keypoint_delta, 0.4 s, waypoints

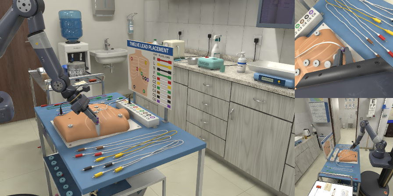R -247 468 1074, 62 78 1, 2 0 -100, 11. Base. Camera 563, 0 32 95, 100 1 0

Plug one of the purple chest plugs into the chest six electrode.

R499516500499502489499502510 B500500500
